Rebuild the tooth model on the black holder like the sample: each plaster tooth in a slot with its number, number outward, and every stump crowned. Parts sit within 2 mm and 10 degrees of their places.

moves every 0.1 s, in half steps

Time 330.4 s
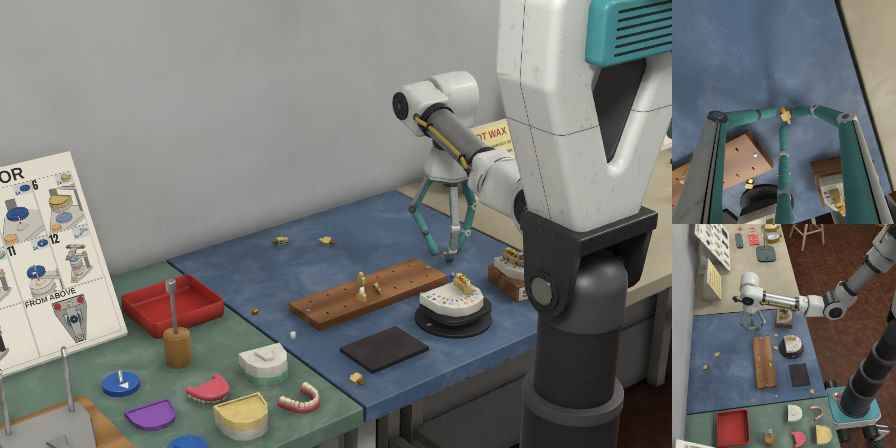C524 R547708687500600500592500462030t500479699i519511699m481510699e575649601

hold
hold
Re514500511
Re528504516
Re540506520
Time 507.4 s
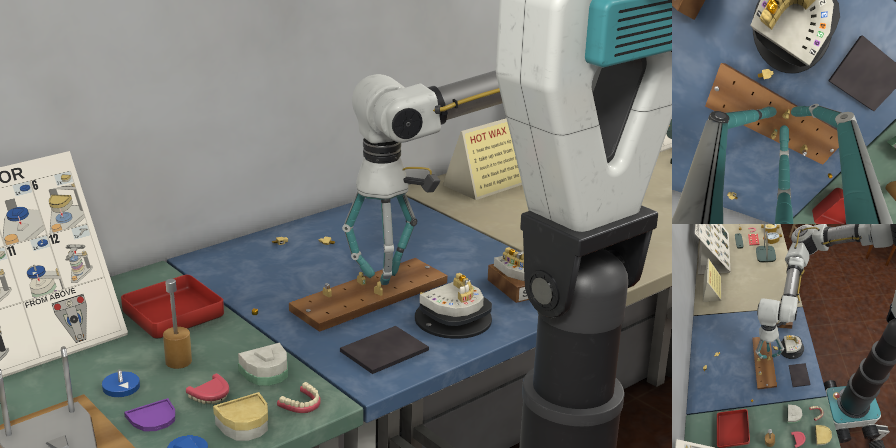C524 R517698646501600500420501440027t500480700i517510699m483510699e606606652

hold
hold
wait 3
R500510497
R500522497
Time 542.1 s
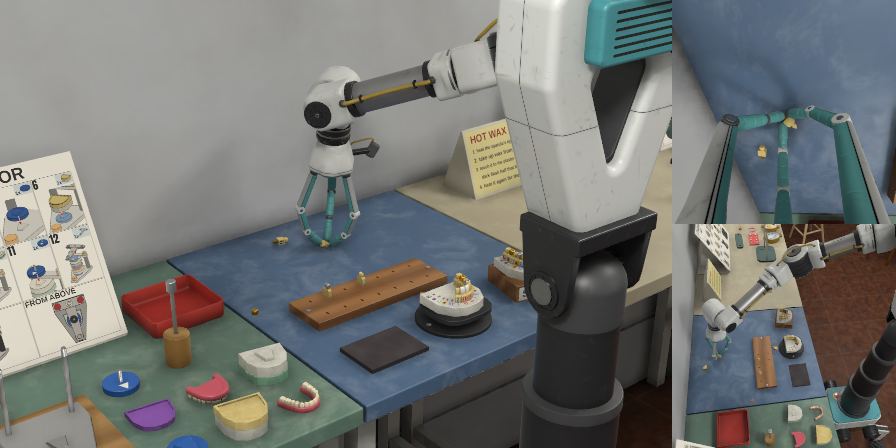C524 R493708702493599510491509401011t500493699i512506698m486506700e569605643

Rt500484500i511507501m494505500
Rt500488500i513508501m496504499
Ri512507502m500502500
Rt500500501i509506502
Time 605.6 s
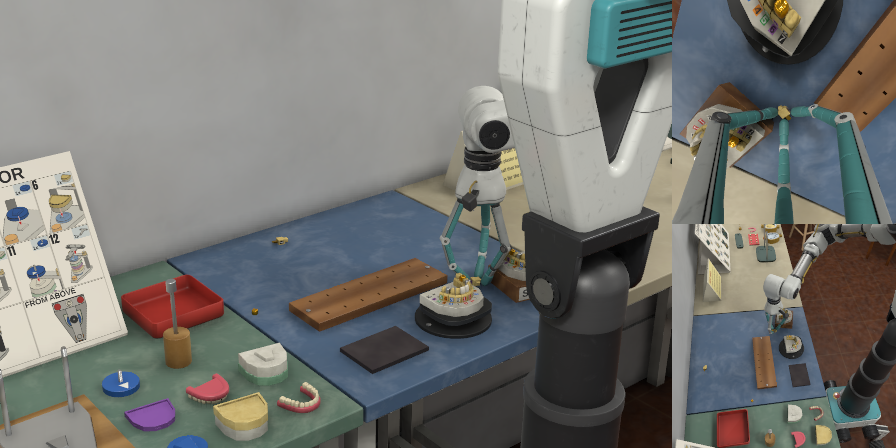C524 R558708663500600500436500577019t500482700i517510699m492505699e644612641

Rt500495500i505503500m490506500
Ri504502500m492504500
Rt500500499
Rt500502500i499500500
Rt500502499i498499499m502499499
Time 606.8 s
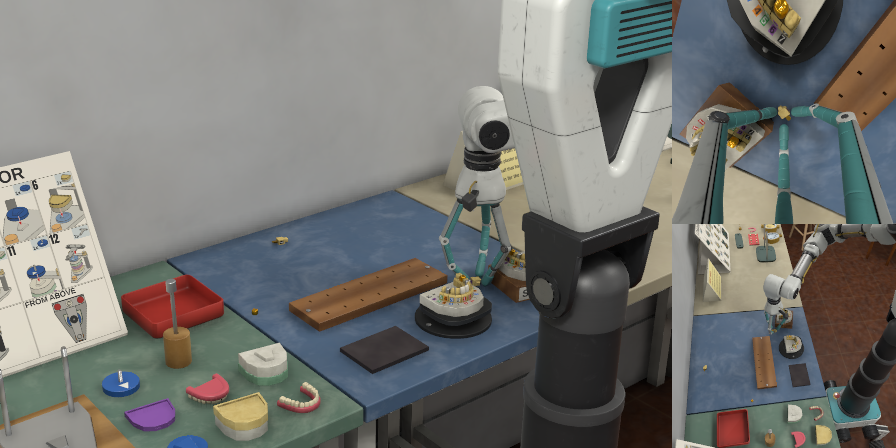C524 R558708663500600500436500577025t500481699i517510699m485509699e644612642

R499444494511474496500i500500501e506472512
R498434493517450490500
R497438490525426484500
R497450490530410477500
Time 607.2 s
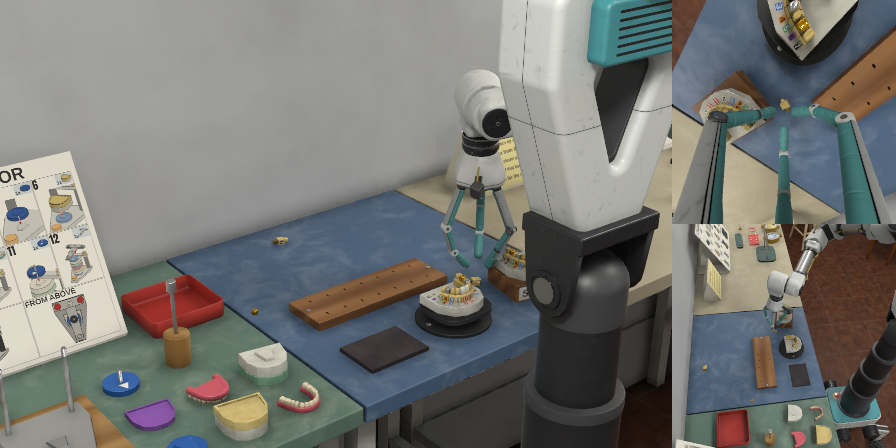C524 R558699663504600509420498560027t500480699i518510700m483510699e644608644

R497464488530404470500
R497476488529402464500
R496482489528402459500
R496488489527404453500e456500515
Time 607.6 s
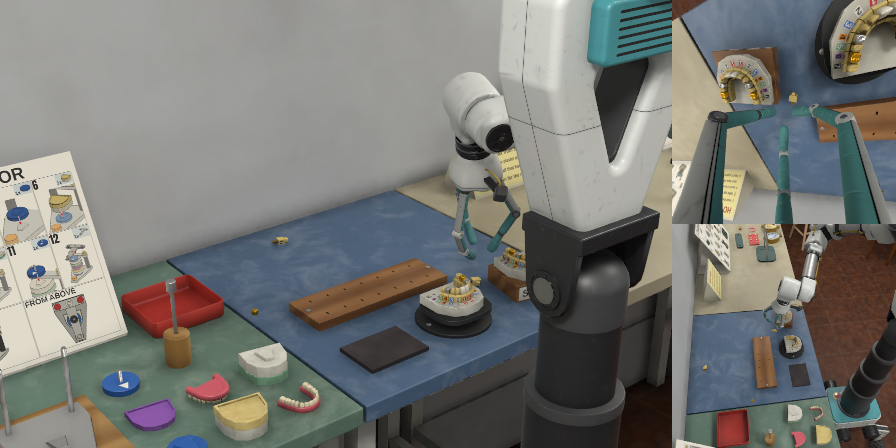C524 R558694663511595529401509508027t500480699i518510700m483510699e639608646

R497490490525406446500e450498517
R496492489523408442500e444498518
R497498490521412438500
R497504490520414433500
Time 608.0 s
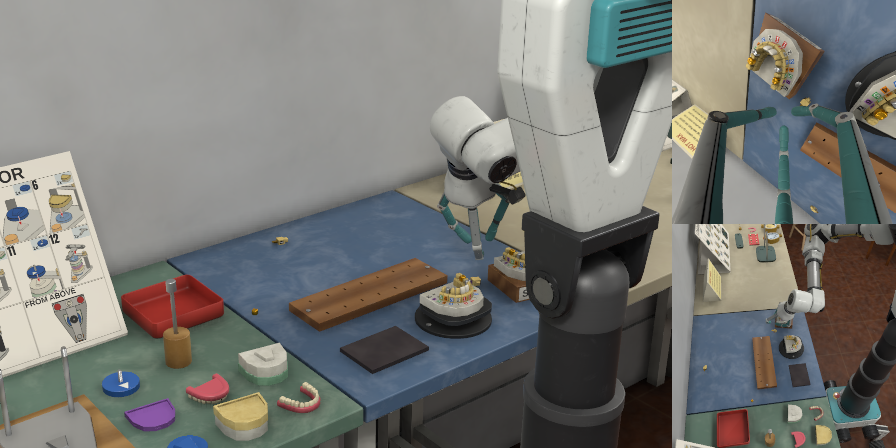C524 R558693663518585549417541461027t500480699i518510700m483510699e630608648

R497516490517420430500
R496530492515426429500
R498546493512440437500
R499556494509458454500
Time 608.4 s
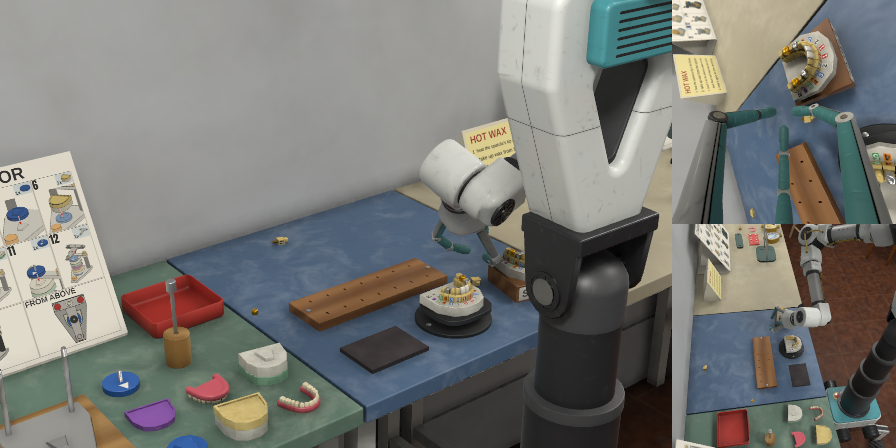C524 R558696663524571566462569439027t500480699i518510700m483510699e617611649

R501550496506476472500
R501532496
hold
hold
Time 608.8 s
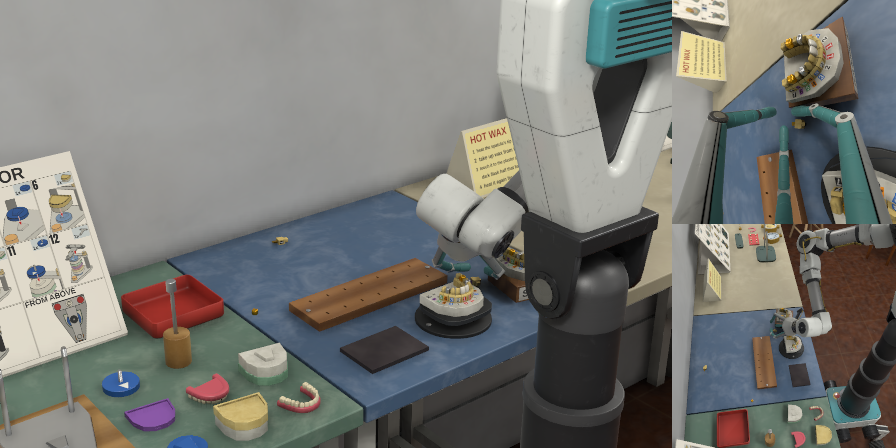C524 R558703663526567570477575437027t500480699i518510700m483510699e613614648

hold
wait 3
R495508494500510500500e485506496
R493518490500520500500e472516491
R490526487500524500500
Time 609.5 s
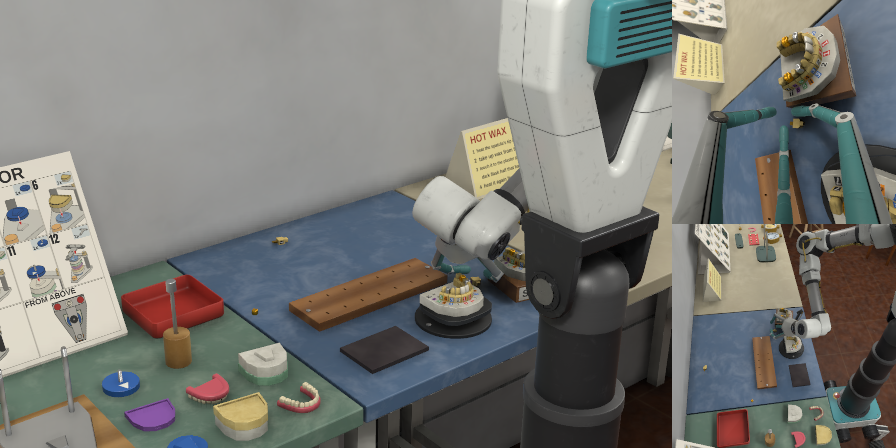C524 R558704663529567569474574438027t500480699i518510700m483510699e610615647

R490524487500524500500
R492518491
R496512495500510500500
hold
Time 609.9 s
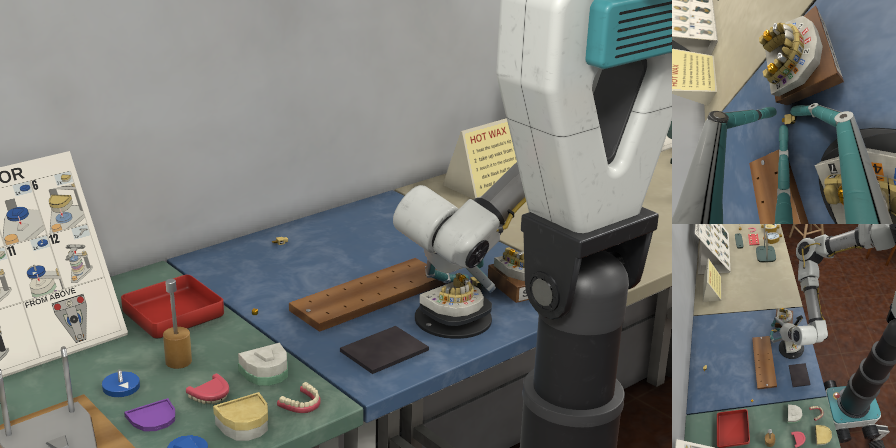C524 R557708661536567565468574441026t500480699i518508699m484508699e606618645

Rm499502501
Ri499504500
Rt500502500i496502500m500502501
Rt500504500i495501500m503500501
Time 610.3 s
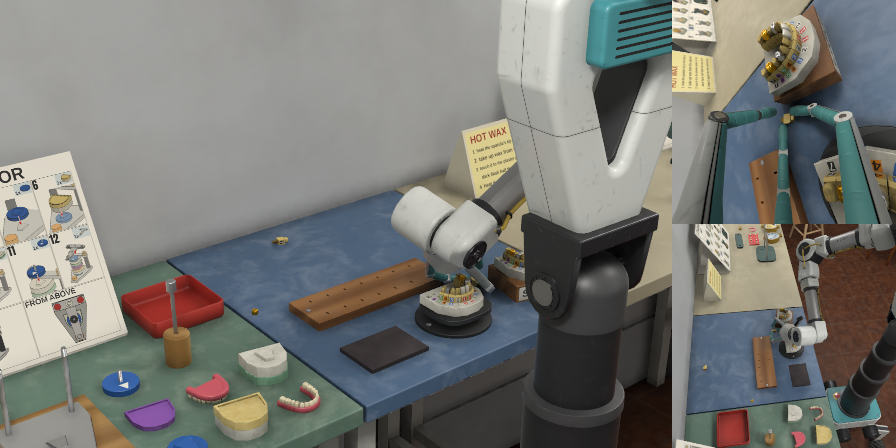C524 R557708661536567565468574442022t500481699i516507699m485507698e606619645

Rt500504500
Rt500504501i500502501m499502501
Rt500504500
Rt500505500
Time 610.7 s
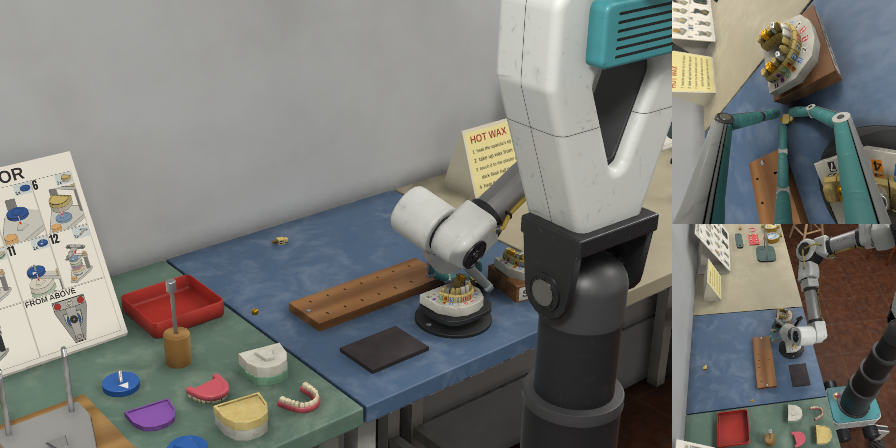C524 R557708661536567565467574442017t500487700i514506699m485506699e606619645

Rt500506500
Rt500505500
Rt500505500
Rt500505500
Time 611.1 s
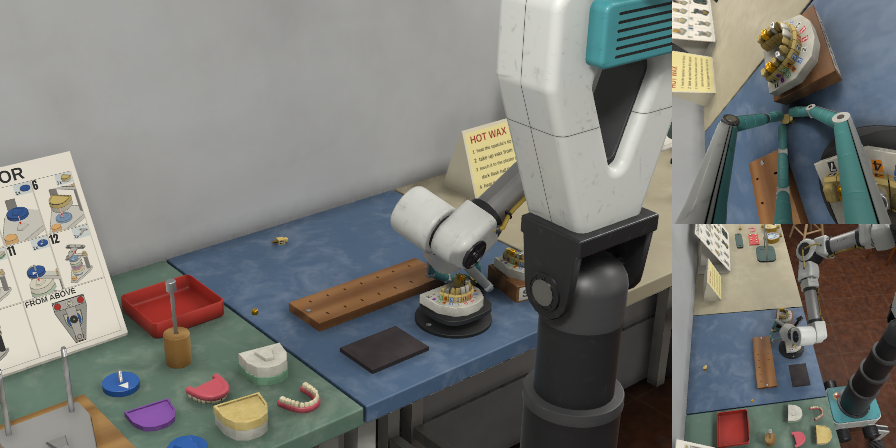C524 R557708661537567565467574442012t500494700i514506699m485506699e606619645

Rt500502499i497500499m503500499
Rt500504497i491497497m508497497
Rt500507496i488495496m512495496
Rm511496497
Rt500505499
hold
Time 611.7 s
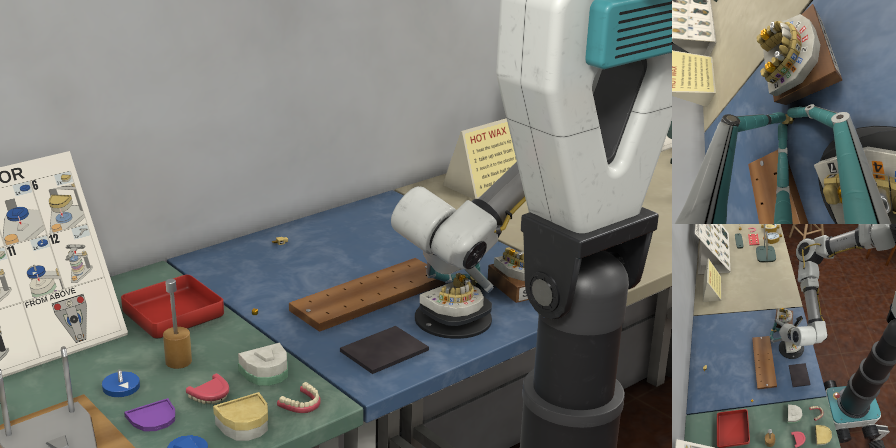C524 R557708661536567565468574442008t500497698i513505698m486505698e606619645

Rm511496497
Ri489497497
hold
hold
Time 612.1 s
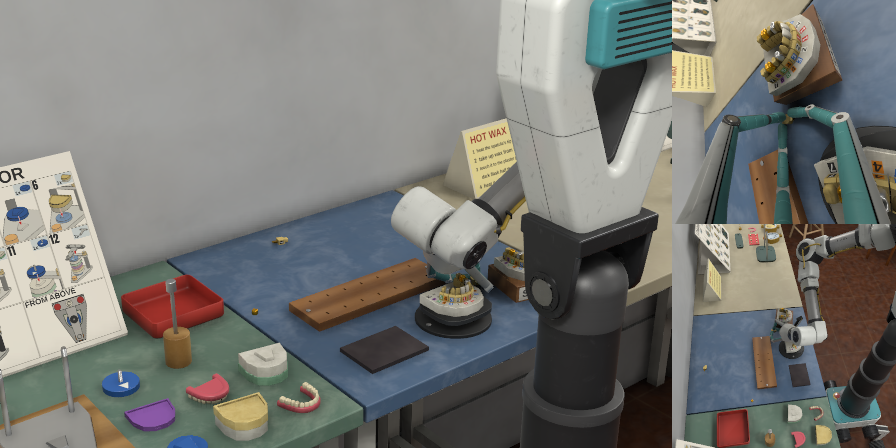C524 R557708661536567565468574442008t500497698i513505699m486505699e606619645

R501496498
R501492498
R501486498m512497496
R497474498499500502500
